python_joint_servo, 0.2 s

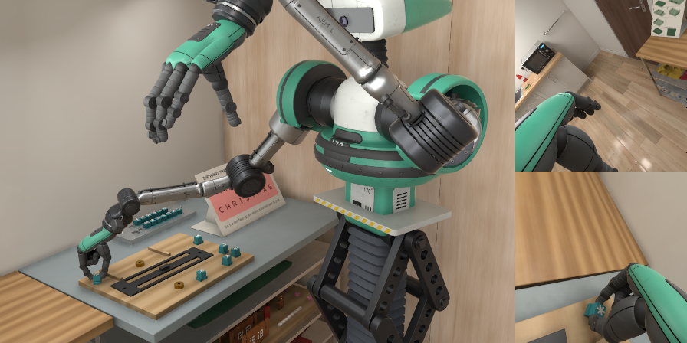R joints 19 31 -2 69 18 -55 21, 544 -468 42, 0 0 -100, 90 -43 0, 6, tips 15 31 124, 15 61 125, 7 44 67, -10 40 59, -21 39 54. L joints 98 38 -50 75 62 -103 26, 562 248 575, 0 0 -100, -100 0 0, 96, tips 15 12 123, 21 -106 124, 4 -106 125, -13 -107 122, -28 -104 102. Torso joints 423. Base. Camera 875 902 728, -51 -81 -29, -84 54 -3
right.servo_j([0.340, 0.542, -0.034, 1.208, 0.311, -0.963, 0.358])
right.gripper.move(0.006)
right.move_thumb(0.015, 0.031, 0.124)
right.move_index(0.015, 0.061, 0.125)
right.move_middle(0.007, 0.044, 0.067)
right.move_ring(-0.010, 0.040, 0.059)
right.move_little(-0.021, 0.039, 0.054)
left.servo_j([1.716, 0.658, -0.879, 1.305, 1.087, -1.792, 0.457])
left.gripper.move(0.096)
left.move_thumb(0.015, 0.012, 0.123)
left.move_index(0.021, -0.106, 0.124)
left.move_middle(0.004, -0.106, 0.125)
left.move_ring(-0.013, -0.107, 0.122)
left.move_little(-0.028, -0.104, 0.102)
torso.move(0.423)
base.move(0.000, 0.000, 0.000)

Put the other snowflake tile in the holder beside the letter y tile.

right.servo_j([0.337, 0.553, -0.027, 1.247, 0.317, -1.000, 0.361])
right.gripper.move(0.000)
right.move_thumb(0.016, 0.047, 0.119)
right.move_index(0.018, 0.045, 0.120)
right.move_middle(0.007, 0.044, 0.064)
right.move_ring(-0.010, 0.041, 0.057)
right.move_little(-0.021, 0.040, 0.052)
left.servo_j([1.716, 0.658, -0.879, 1.306, 1.087, -1.792, 0.457])
